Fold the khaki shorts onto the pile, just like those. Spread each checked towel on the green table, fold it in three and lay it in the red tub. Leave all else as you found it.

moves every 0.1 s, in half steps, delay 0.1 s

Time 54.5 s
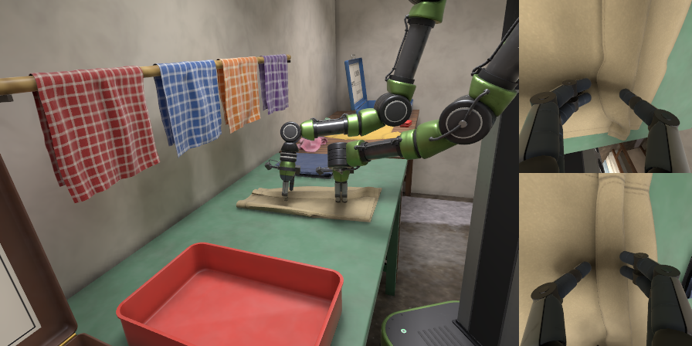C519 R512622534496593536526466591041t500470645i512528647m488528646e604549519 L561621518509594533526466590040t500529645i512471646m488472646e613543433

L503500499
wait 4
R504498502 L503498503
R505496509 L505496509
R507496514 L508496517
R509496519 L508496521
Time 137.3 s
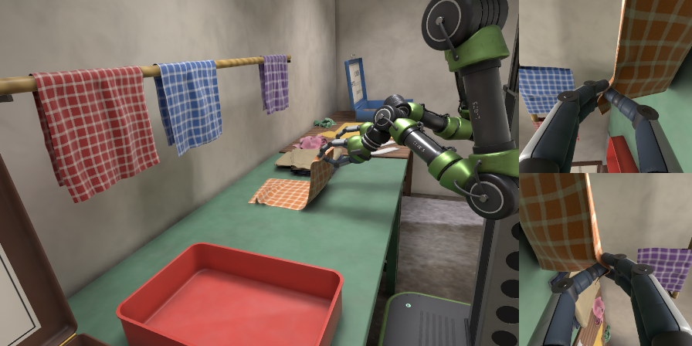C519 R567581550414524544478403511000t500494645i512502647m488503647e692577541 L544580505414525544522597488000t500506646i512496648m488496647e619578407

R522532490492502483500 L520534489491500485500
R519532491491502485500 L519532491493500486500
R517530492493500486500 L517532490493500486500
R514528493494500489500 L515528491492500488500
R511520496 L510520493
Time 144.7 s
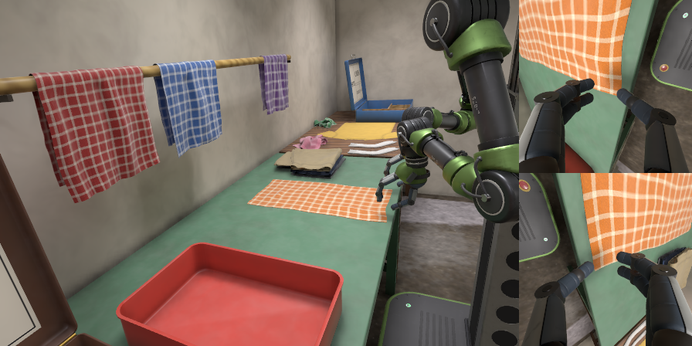C519 R611615526451584525426445539032t500475645i512524646m488524646e702570557 L589615482451584525575554462032t500525645i512476646m488476646e612571390

hold
R497500501
hold
hold
R500500500
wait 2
R492500503497504501500 L489500504505496498500
R481498509494510504500 L479498508508490497500
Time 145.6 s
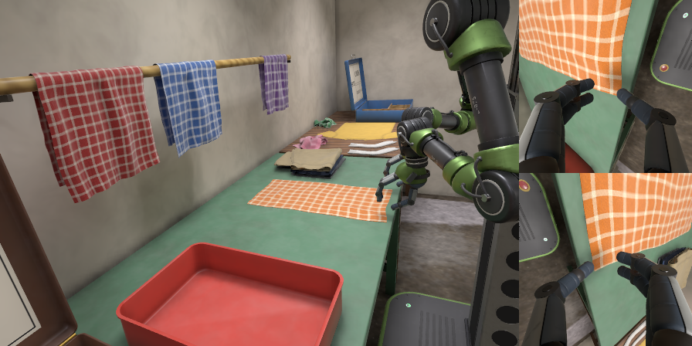C519 R611615527451584525426445539032t500475645i512524646m488524646e702570557 L589615482452584525575554463032t500525645i512476646m488476646e612571390

R471496516491516509500 L469496515512484497500
R466496518491518511500 L464494517514482498500
R462496521488520512500 L459496519516480498500
R457496523487522514500 L456496520518478499500
R454494525487524514500 L451496522521476498500
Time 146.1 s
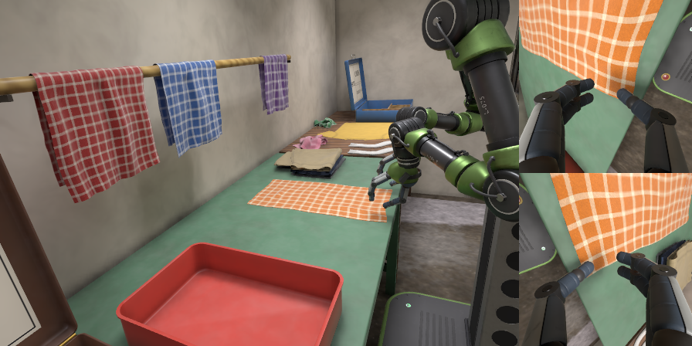C519 R604614530449582525435444551032t500475645i512524646m488524646e703571548 L582614485450582527580556477032t500525645i512476646m488476646e620572393

R449494526486526516500 L448494523521474498500t500501500
R447494527485528515500 L445494526523474497500
R444496528484528517500 L442494527523472497500
R441496531484530517500 L440496528523470497500
R438496532483530519500 L439496530523470497500
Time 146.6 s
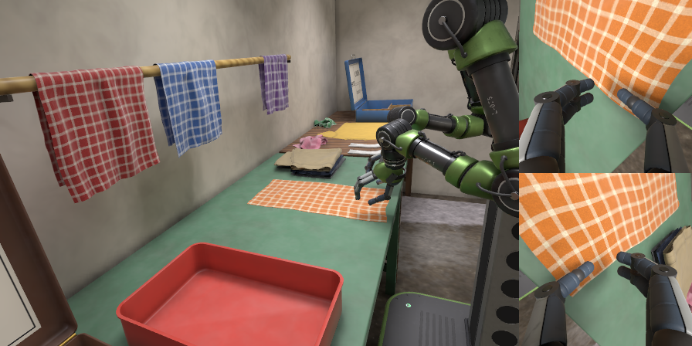C519 R594613535445579527452444568032t500475645i512524646m488524646e700574538 L571613490446579529583556501033t500526645i512476646m488476646e628574400

R435494533483532519500 L435496533526468496500
R433496534482532521500 L433496534526468496500
R430496535480534520500 L428496534528466495500
R429498536479534517500 L427496536527466494500
R427498537477534512500 L425498537522466490500
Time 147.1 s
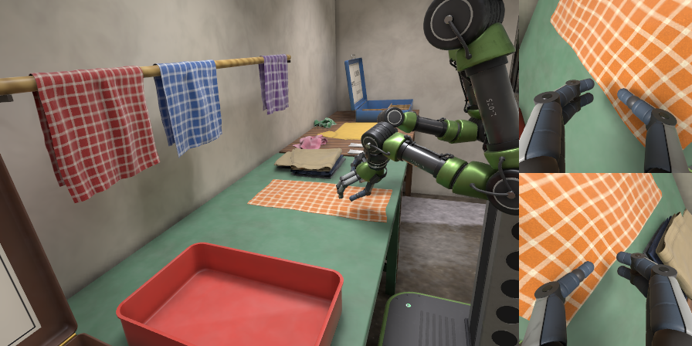C519 R580612542442576529476449583032t500475645i512524646m488524646e692577532 L557612497442576530581550529033t500526645i512476646m488476646e629577410

R424498538475534507500 L424496538520464485500
R421496539474536504500 L423496540518464479500
R421496539473536501500 L421498539517464477500
R419496539472536499500 L420498541515464476500
R419496541472536499500 L419496541515464476500
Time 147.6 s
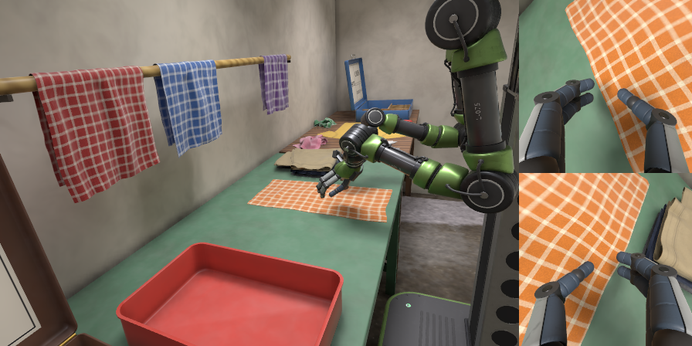C519 R565612549447580529499465594032t500475645i512524646m488524646e676582531 L542612505446580526577535554033t500526645i512476646m488476646e621582425

R419496541472536499500 L418496542517464477500
R418496542471536500500 L418496542517464477500
R418498542471536500500 L418496542517466477500
R418498542471534500500 L420496543514466478500
R416498542474534499500 L418496542514466478500
